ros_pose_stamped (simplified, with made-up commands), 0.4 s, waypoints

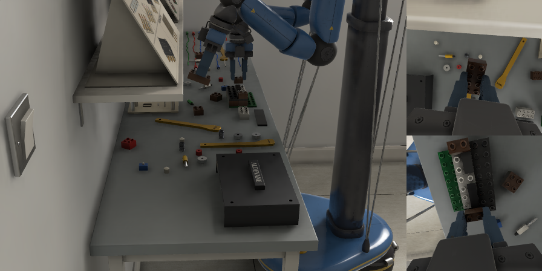R 294 -105 854, -1 10 -100, 100 0 -1, 30. L 446 283 1007, 38 7 -92, -11 -99 -12, 24. Base. Camera 531 1786 1505, -5 -91 -42, -100 6 -1
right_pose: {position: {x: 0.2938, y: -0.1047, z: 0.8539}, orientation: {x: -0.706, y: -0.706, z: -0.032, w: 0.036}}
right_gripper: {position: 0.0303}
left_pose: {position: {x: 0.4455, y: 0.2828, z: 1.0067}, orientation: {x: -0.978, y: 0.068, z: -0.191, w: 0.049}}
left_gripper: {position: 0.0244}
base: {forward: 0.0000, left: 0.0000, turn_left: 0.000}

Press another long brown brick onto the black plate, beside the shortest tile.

right_pose: {position: {x: 0.2890, y: -0.1076, z: 0.8442}, orientation: {x: -0.712, y: -0.700, z: -0.037, w: 0.031}}
right_gripper: {position: 0.0206}
left_pose: {position: {x: 0.4455, y: 0.2827, z: 1.0068}, orientation: {x: -0.978, y: 0.068, z: -0.191, w: 0.049}}
left_gripper: {position: 0.0143}
base: {forward: 0.0000, left: 0.0002, turn_left: 0.000}
